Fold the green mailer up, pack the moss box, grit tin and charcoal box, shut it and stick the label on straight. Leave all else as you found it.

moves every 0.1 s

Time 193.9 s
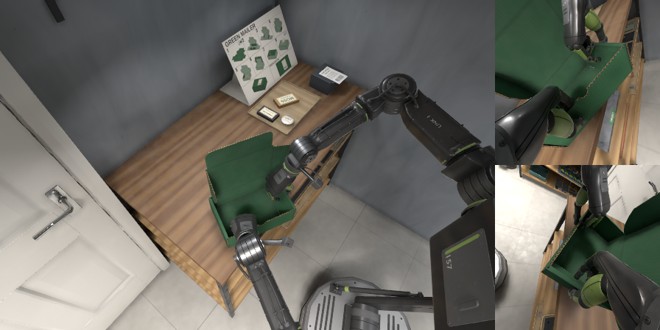C554 R533713370523597510412525459008t515530624i516563624m507543569r490541561l479540556e605628405 L506715340499600507511507401000t517458623i521446626m504450623r488454620l472449609e537670243

R502500501503500493500t505541482i506466484m500500503r500499503l500500502
R504500501503500493500t506543477i507463479m500500497r500500497l501501498
R505501502503500494500i508462478l501501498
R505502502503500495500t506541478i508463479m500500497r500500497l501501498
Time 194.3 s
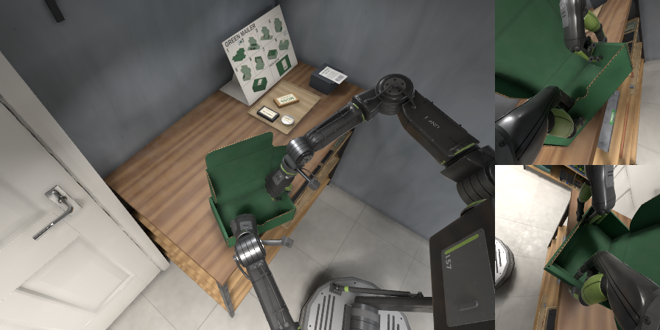C554 R534713371530594514414533460002t515536624i516561624m507543568r490540561l479540555e602627404 L506715340499600507511507401000t518458623i522446626m504450623r488454620l472449609e537670243

Rm500500497l500500498
R501500500i507470483m500500497r500501497l500500498
L502514497
Rm500501498r500501498l500501498
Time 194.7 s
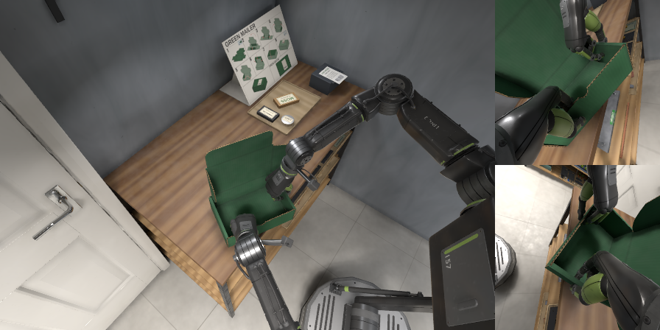C554 R534713371531594515415535461000t515538623i516557623m507543565r490541558l479541552e601627403 L506715340499600507511507401000t518458623i522446626m504450623r488454620l472449609e537670243

R501500501500500500500
R502499501497500506500
R503498502495500512500m500501499r500501499
R503498502493500515500e527505513
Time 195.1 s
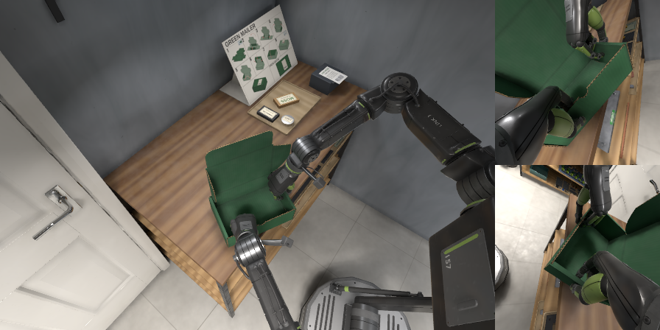C554 R535713371519598509411521459000t515539623i516557623m507545563r490542556l478541551e606628406 L506715340499600507511507401000t518458623i522446626m504450623r488454620l472449609e537670243

R503497502493500516500i507468481r499501499
R503497502493500516500
R502496501493500515500t505533481i507466480 L502515497
R501496500495500509500
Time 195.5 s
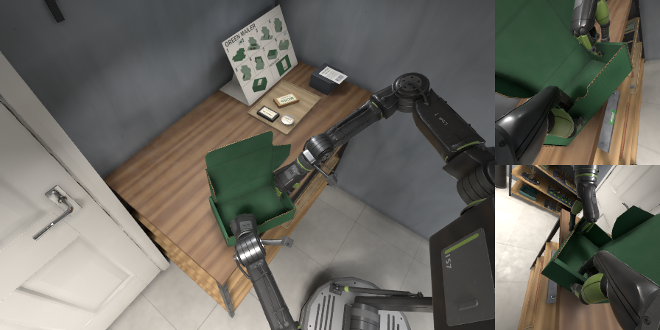C554 R535713371498600499409498458000t515541622i516559624m507545563r489542556l478541551e618632411 L506715340499600507511507401000t518458623i522446626m504450623r488454620l472449609e537670243

R499496500498500504500i508465479r500501500
hold
hold
R499498499t506529484i507469482
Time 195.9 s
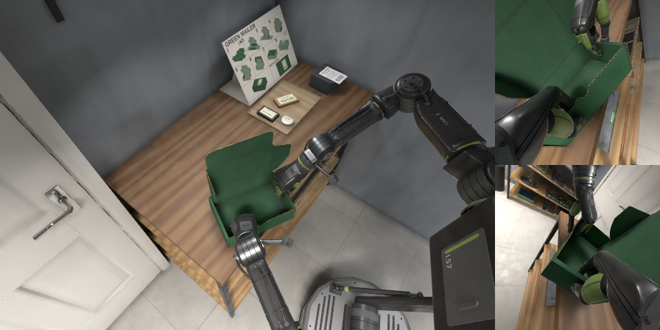C554 R535713372496600498409496458000t514541622i516559624m507545563r490543556l478541551e620632411 L506715340499600507511507401000t518458623i521446626m504450623r488454620l472449609e537670243

R500501499t505523489i505474487
R500503499t504519491i504478489
R500505499t504516493i504480491
R501507498t503514494i502482492
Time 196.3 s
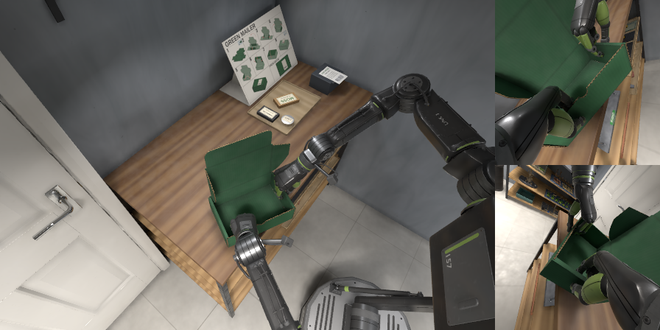C554 R535713372495600498409495459000t516540622i521558624m507545563r490543556l478541551e620633411 L505715340499600507511507401000t518458623i521446626m504450623r488454620l472449609e537670243

R501510497t502513496i500484493
R502513497t501512496i499484493
R502515498i501485494
R503517499t502516494i501489496 L502516496
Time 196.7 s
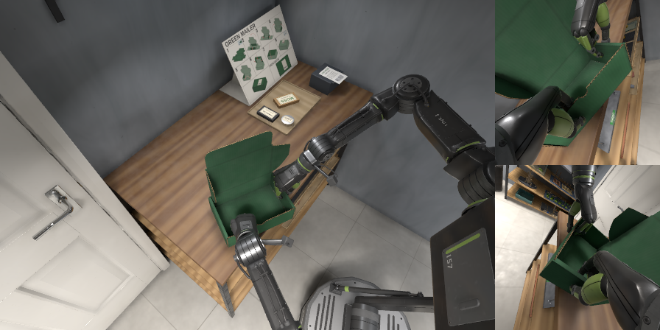C554 R534714372494600498409494458000t515537623i516556623m507546561r490543556l478541551e619633411 L506715340498600507511507401000t518458622i521445626m504450623r488454620l472449609e537670244

R503519499i502490496
R504520499
R504521499t502516494i501491496
R504521499 L502517497
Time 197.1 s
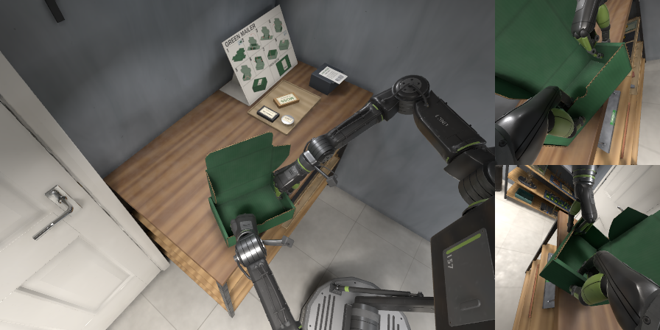C554 R534714372493600498409493458000t515536623i517555622m507546560r490543556l478541551e619634411 L506715340498600508511508401000t518458622i521445626m504450623r488454620l472449609e537670244

Ri501492497
R504522500
hold
hold
R503522499 L501517495
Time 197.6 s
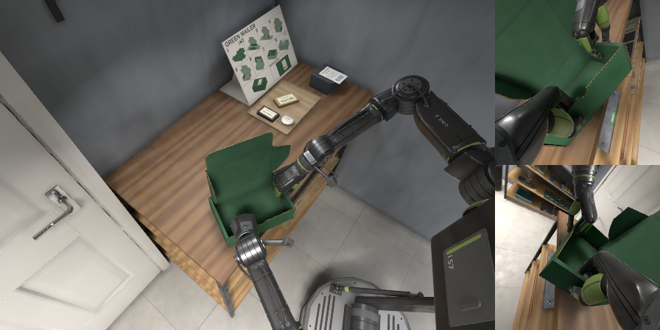C554 R534714372493600498409493458000t515536623i517555622m507546560r490543556l478541551e618634411 L506715340498600508511508401000t518458622i521445626m504450623r488454620l472449609e537670244

R501522497500499497500 L499517493 B499499497
R497522494500498497500 L495517490498499498500 B497498494
R493521491500498496500 L492517486498498499500 B496497491
R490521489500497496500 L490517483497497499500 B494497488
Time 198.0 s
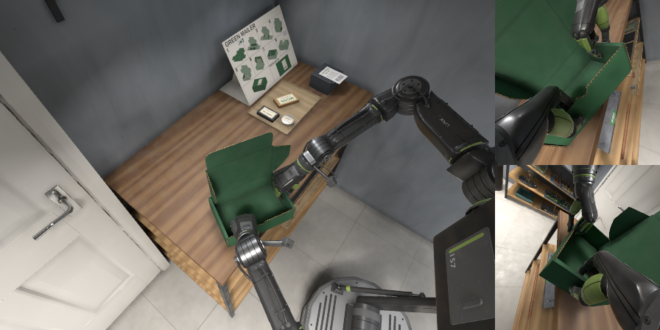C554 R534715372494600499409494458000t515535624i517555622m507546559r490543556l478541551e618634411 L506715340498600508511508401000t518457622i521445626m504449623r488454620l472449609e538670244

R487521486500497497500 L487517480497497498500 B493496485
R485521484500497497500 L485517478497497498500 B492495483
R483521482499496497500 L484517476497496499500 B492494481
R481521481499495497500 L483517474498496499500 B491494480
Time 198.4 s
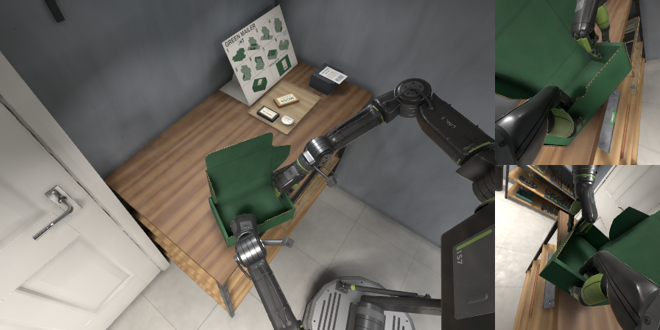C554 R534715372494600498409494458000t515535624i517555622m507546559r490543556l478541551e619635409 L506715340498600507511508401000t518457622i521445626m504449623r488454620l472449609e539670244

R479521480500495497500 L481516473498496499500 B490494479
R479521480500495497500 L481516472498496498500 B489493478
R479521479500496498500e471512485 L481516472497495498500 B490493478
R480521480500496498500e473512485 L482516473497495499500 B490494478
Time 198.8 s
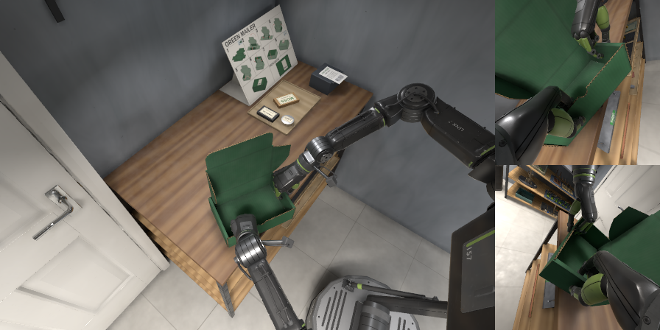C554 R534715372494600499409494458000t515535623i517555622m507546559r490543556l478541551e622637406 L506715340498600507511508401000t518457622i521445626m504449623r488454620l472449609e540670245

R481521481500495497500e475514485 L482516475498496499500 B490494479
R482521481500496497500e476515485 L483516476498496498500 B491494480
R484521483499496497500e480514486 L485516478497497499500 B492495481
R486521485499496497500e482515487 L487516480497497499500 B493495483
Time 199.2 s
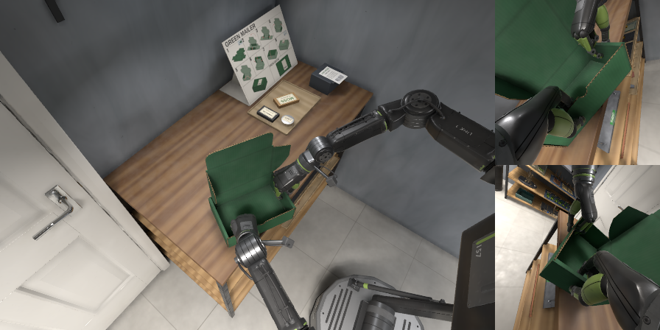C554 R534715372494600498409494458000t515536623i517555623m507546560r490543556l478541551e624639402 L506715340498600507511507401000t518457622i521445626m504449623r488454620l472449609e542669246

R490521487500497497500 L489516483 B494496486
R493521490500498497500 L492516487498498498500 B495497489
R496521493500498497500 L495516490 B496497492
R500521495 L498516493498499499500 B498498495
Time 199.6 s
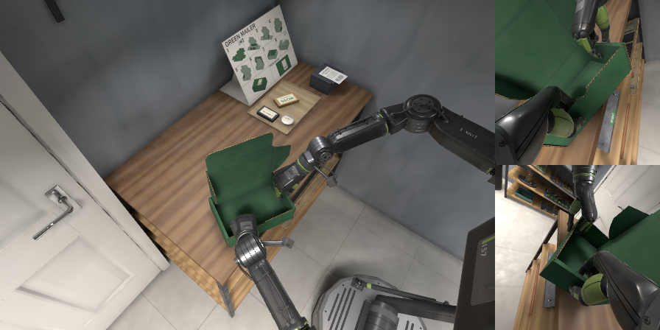C554 R534715372494600499409494459000t515536623i517555623m507546560r490543556l478541551e625641400 L506716340499600508511508401000t518457622i521445626m504449623r488454620l472449609e543669247

L501516497
hold
L502517499
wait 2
R499497501500500500500t501512496i500494498m500500502
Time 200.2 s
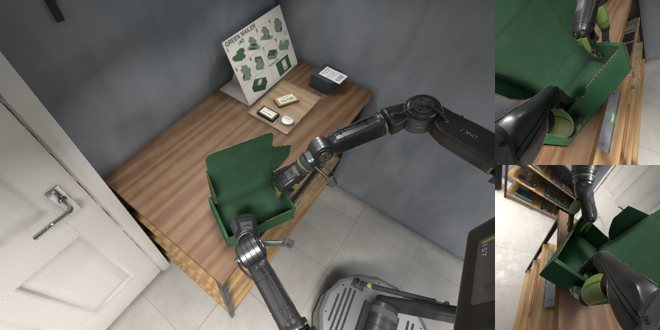C554 R534715372494600499409494459000t515536623i517555623m507546560r490543556l478541551e626641399 L506716340498600508511508401000t518458622i521445626m504450623r488454620l472449609e543669247

R499492501499500499500t500503499i500498499m500500501 L502518499
R499489500t500498500i500500499m500500499
R501488499499499500500t501496500i501502500
R502488499t501493500i501505500 L503516497
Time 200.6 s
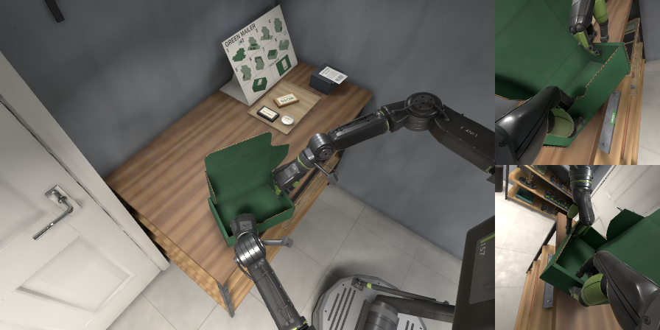C554 R534711372495600498409494458003t515534623i517558623m507546561r490543556l478541551e626640400 L505716340499600508511508401000t519457622i521445626m504450623r488455620l472449609e543669247

R502487500t500495500i500504501m500499504r500499502l500499501
R502479500500500499500t500489501i499512502m500499505r500500503l500499504
R504472499499500499500t500479501i499524502m500500507r500498505l500499503e505481503 Le503505501
R505470501498502500500t500469501i499534502m500500506r500499503l501499506
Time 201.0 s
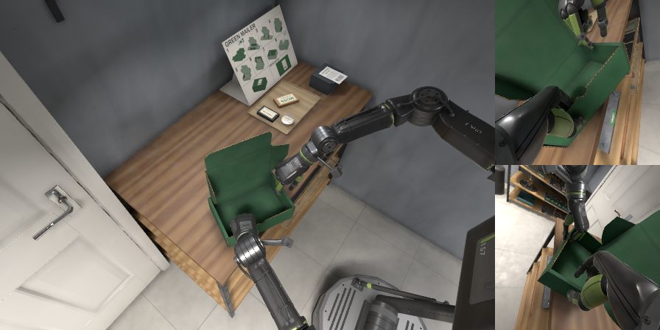C554 R535702372495600497409495458023t515521624i516573625m507545566r490542559l478540554e628634401 L505716340499600508511508401000t519457622i521445626m504450623r488454620l472449609e543669247

R507475503496504501500t500468499i499531499m499500506r500497504l501499504
R511482507493508503500t500478498i500519497m499499505r500498504l501499504
R514490510490512505500i500508498m500499504
R515493512489514506500r500500502
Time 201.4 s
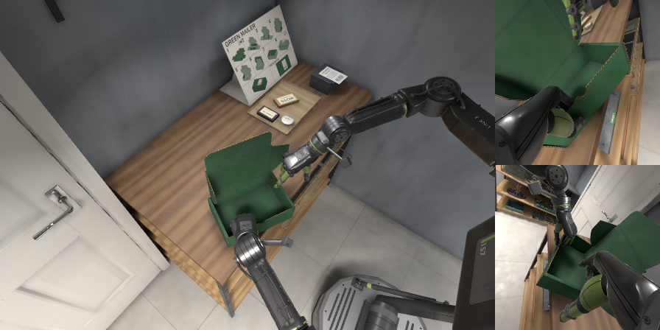C554 R539693374490599489405487470070t515489623i516603625m506544573r490539564l479539559e637630406 L505716340499600508511508401000t519457622i521445626m504450623r488454620l472449609e543669247

R515494511488514505500
R515493510488513505500r500501501
R515493510489513505500e527493508
R515494511489514505500
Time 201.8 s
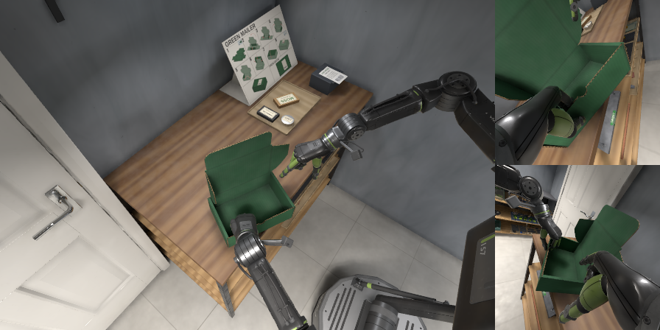C554 R545690378478594475403476494072t515488623i516606624m507544574r490540565l479539559e649629411 L505716340499600508511508401000t519457622i521445626m504450623r488454620l472449609e543669247

R515494511489514505500
R516494510488514506500
R515494509488514506500
R513495510488514505500
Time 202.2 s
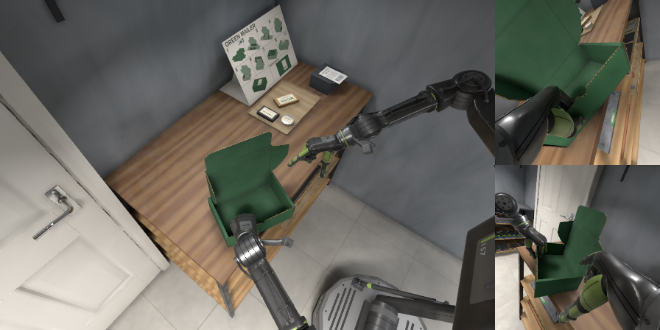C554 R552687382464587465407469519072t515488623i516606624m507544574r490540566l479539559e662632413 L505716340499600508511508401000t519457622i521445626m504450623r488454620l472449609e543669247

R511495512488514505500
R504497515488514505500
R497500518488514506500
R494502519489514506500
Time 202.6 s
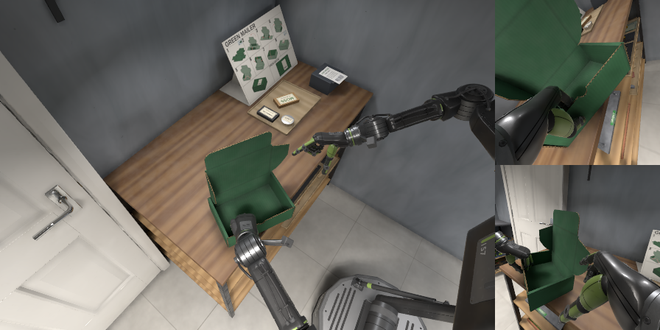C554 R553685388449576460416467543072t515488623i516606624m507544574r490540566l479539559e671644413 L505716340498600508511508401000t519457622i521445626m504450623r488454620l472449609e543669247

R494502520489514506500
R494501520488514506500
R494502519488514505500
R494502519488514505500
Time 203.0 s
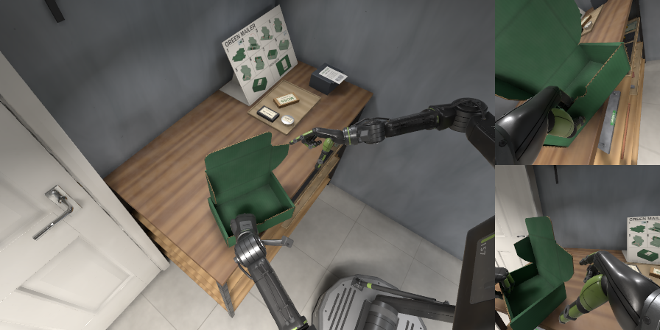C554 R551686397435565460430471565072t515488623i516606624m507544574r490540566l479539559e673655411 L505716340499600508511508401000t519457622i521445626m504450623r488454620l472449609e543669247

R494502518489514506500
R495502518489514506500
R494502518488514506500
R494502518488514506500
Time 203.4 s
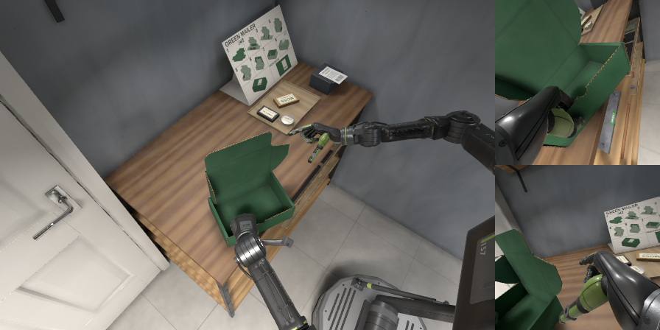C554 R548686405422552465448478583072t515488623i516606624m507544574r490540566l479539559e673666408 L505716340499600508511508401000t519457622i521445626m504450623r488454620l472449609e543669247

R494502518489514505500
R494501517489514505500
R492502518489513505500
R485502523492510504500
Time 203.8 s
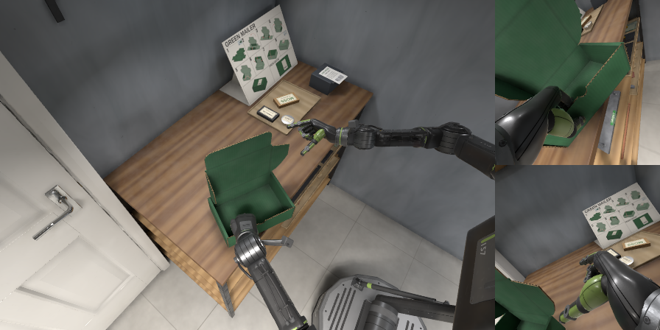C554 R545687414412540474467490594072t515488623i516606624m507544574r490540566l479539559e670675403 L505716340499600508511508401000t519457622i521445626m504450623r488454620l472449609e543669247

R479502526495506503500e477503497
R485501517498503501500
R494500505
hold
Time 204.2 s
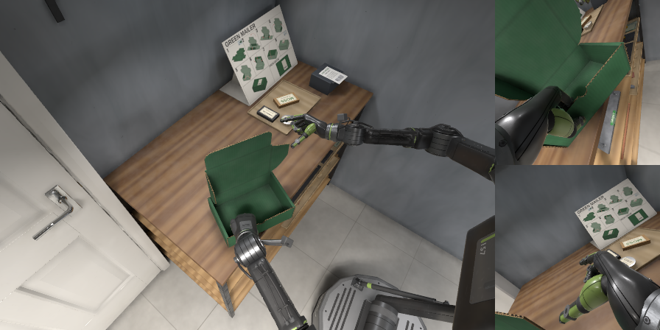C554 R539687421410537477473494596072t515488623i516606624m507544574r490540566l479539559e664676402 L505716340499600508511508401000t519457622i521445626m504450623r488454620l472449609e543669247

hold
hold
hold
R500500500
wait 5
Rm499500505r500500501
R500499500i502500500m499505523r500498512l501499504
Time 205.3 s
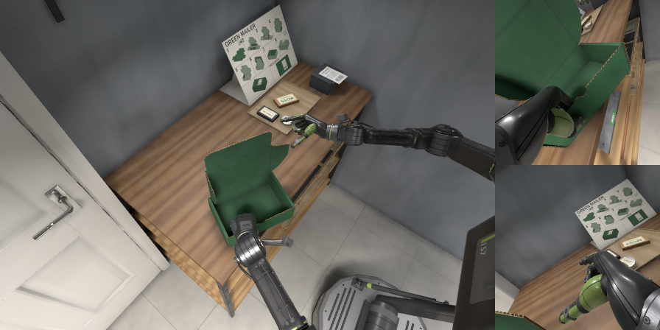C554 R539687421410537477473494596072t515488623i516606624m506543578r490540567l479539560e664676402 L505716340499600508511508401000t519457622i521445626m504450623r488454620l472449609e543669247

Ri504500501m498528544r498512541l501501526
Ri505500500m497551542r495543553l497523546
Rm498550525r497565538l492559538
Rm501535506r500547514l491559516
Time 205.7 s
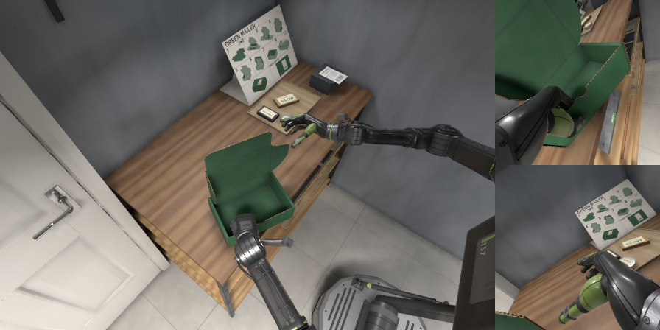C554 R539687421410537477473494596096t515488623i521602625m503595626r486591623l473579610e664675403 L505716340499600508511508401000t519457622i521445626m504450623r488454620l472449609e543669247

Rm501517500r502526500l496537497
Rr501510499l500515494
R498501499r500506499
R490505496500498500500
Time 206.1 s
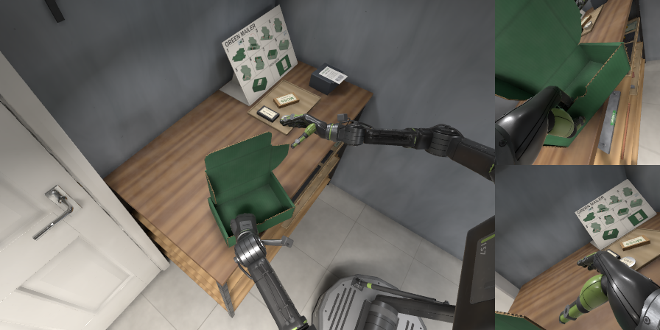C554 R538687421410537477473494596096t515488623i521601626m504606625r488606622l472603603e664676402 L505716340499600508511508401000t519457622i521445626m504450623r488454620l472449609e543669247

R482508492500497500500
R478505489
R480502486500499500500
R492500482
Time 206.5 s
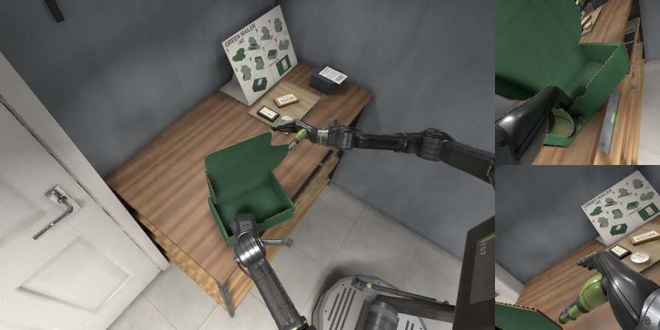C554 R530690415411537474470494595096t515488623i521601626m504606625r488607622l472604602e656678400 L505716340499600508511508401000t519457622i521445626m504450623r488454620l472449609e543669247

R504499480
R507499478
R504500476e504508495
R499500474t500497499e498508494
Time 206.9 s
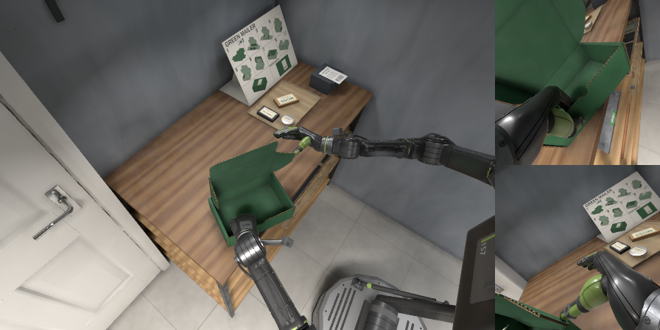C554 R533689406411537475470494595096t515491624i521601626m504606625r488607622l472604602e658681398 L505716340499600508511508401000t519458622i521445626m504450623r488454620l472449609e543669247

R494500474e494508493
R489500476t501495498e489508491
R486500478t502494498e485508490
R482500480e481506489
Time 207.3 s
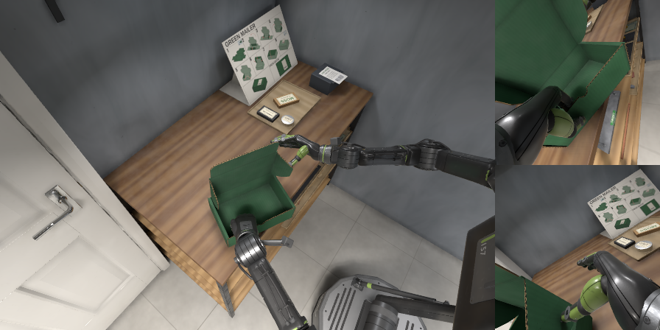C554 R529689397411537474470494595096t513489623i521601626m504606625r488607622l472604602e654685394 L505716340499600508511508401000t519458622i521445626m504450623r488455620l472449609e543669247

R479500483t503495499e478504489
R476500488e476502490
R475500493t503498499e475500490
R475499499e476497491
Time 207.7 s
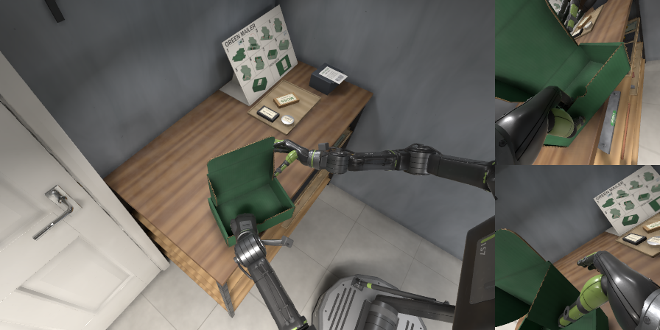C554 R519689392411537474469494595096t515484621i521601626m504606625r488607622l472604602e644686390 L505716340499600508511508401000t519457622i521445626m504450623r488454620l472449609e543669247

R476499504t502501500e478494493
R479500507t502503501e481494495
R483500510t502504502e484494496
R486500512t501505502e487493498
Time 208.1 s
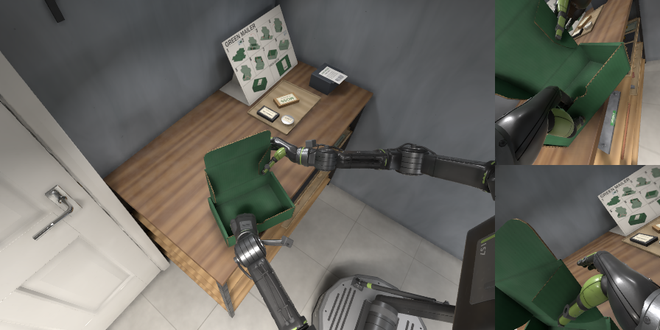C554 R510689396411537474469494595096t517484622i521601626m504606625r488607622l472604602e636683388 L505716340499600508511508401000t519457622i521445626m504450623r488454620l472449609e543669247

R488500513t500505502e489492499
R489500514e489493499
R490500513t500504502e490493499
R493500508t500504501
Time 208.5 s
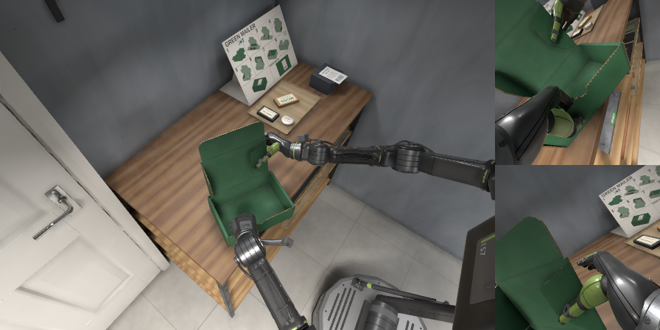C554 R506689401411537474470494595096t516487623i521601626m504606625r488607622l472604602e632679388 L505716340499600508511508401000t519457622i521445626m504450623r488454620l472449609e543669247

Rt499504501
hold
R502500499t500504501
R507500493t500504501
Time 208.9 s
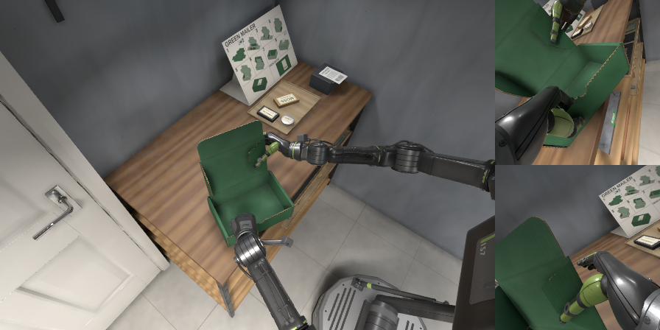C554 R506689401411537474470494595096t516488623i521601626m504606625r488607622l472604602e631679387 L505716341499600508511508401000t519457622i521445626m504450623r488454620l472449609e543669247

R512500486t500503500
R515500483t499500500
R517500484t499498499
R520500488t499496498e517508504
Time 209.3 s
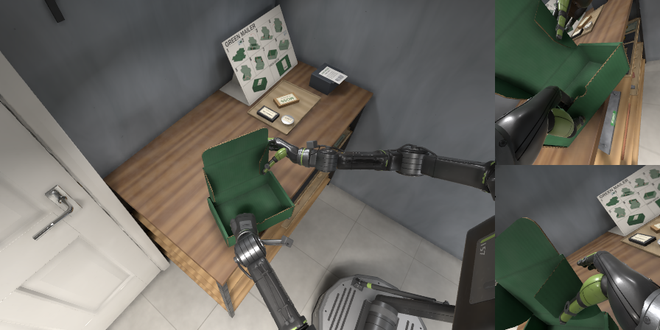C554 R513689394411537474470494595096t515487622i521601626m504606625r488607622l472604602e637684387 L505716341499600508511508401000t519457622i521445626m504450623r488454620l472449609e543669247

R521500492t499496498e519506506
R519500496e517504506
R516500498t500499500e515503505
R513500500t500502502e513502504
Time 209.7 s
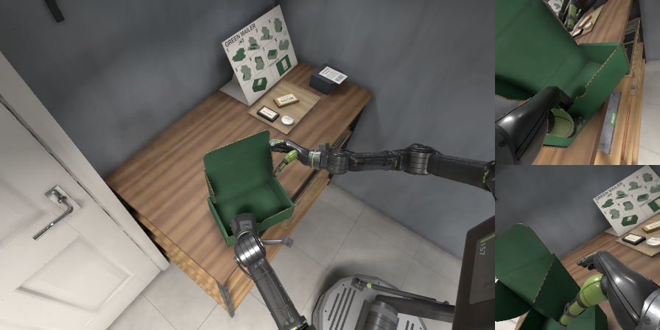C554 R521689392411537474470494595096t514484620i521601626m504606625r488607622l472604602e645686390 L505716341499600508511508401000t519457622i521445626m504450623r488454620l472449609e543669247

R512500501t501503502e512501504
R511499503t501503502e511500505
R512500505e512499505
R515500505e515499505
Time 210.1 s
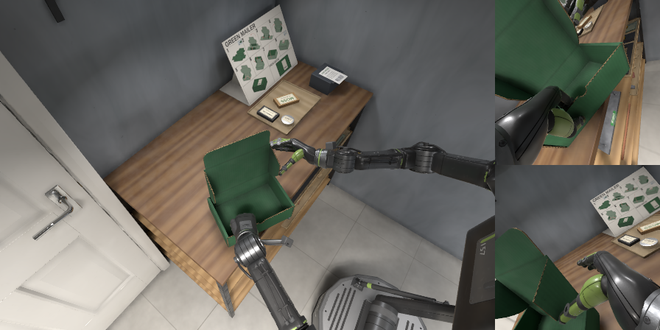C554 R527689394411537474470494595096t515488623i521601626m504606625r488607622l472604602e650686392 L505716341499600508511508401000t519457622i521445626m504450623r488454620l472449609e543669247

R519500505e520499507
R527500505e527499509
R534497507e534496510
R540495508e540492511
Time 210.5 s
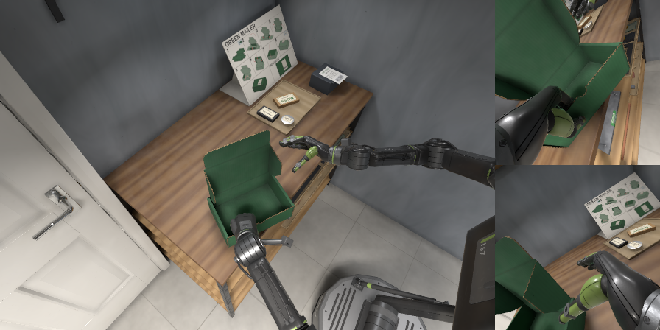C554 R540689397411537474470494595096t516488623i521601626m504606625r488607622l472604602e661685396 L505716341499600508511508401000t519457622i521445626m504450623r488454620l472449609e543669247

R539494507e540489511
R525496504e525492507
Re508497502
hold
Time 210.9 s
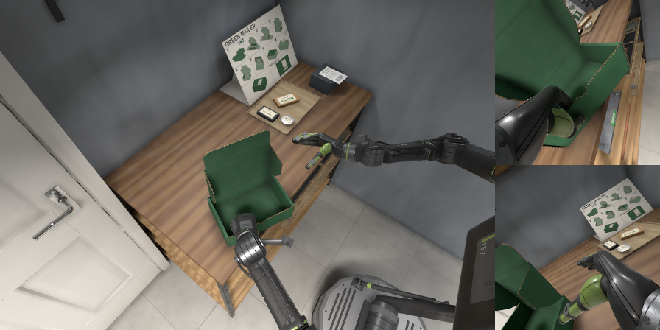C554 R549687399411537474470494595096t516488623i521602626m504606625r488607622l472604602e672682399 L505716341498600508511508401000t519457622i521445626m504450623r488454620l472449609e543669247

L503517496
R499499500501500500500t499509501i500497500m500494500r500494500l500496502 L503516496
R496495503505496496500t499515501i500491500m500488500r500488500l500492504 L504512495
R492492506510492491500t500514501m500488500r500489500 L504508495
